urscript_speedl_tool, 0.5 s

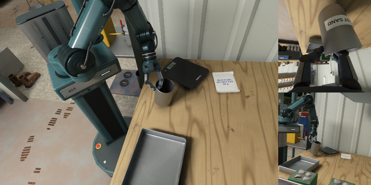R -30 571 492, 7 81 -58, 99 0 12, 0, tips 0 -6 121, 10 5 123, -10 7 123. Camera 704, -14 76 63, 98 18 0

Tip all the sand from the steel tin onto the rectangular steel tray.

speedl(in_tool([-0.113, -0.015, 0.019, 0.27, 0.75, 0.58]), a=5)
rq_move(254)
set_thumb([0.000, 0.000, 0.000])
set_index([0.000, 0.000, 0.000])
set_middle([0.000, -0.003, -0.001])
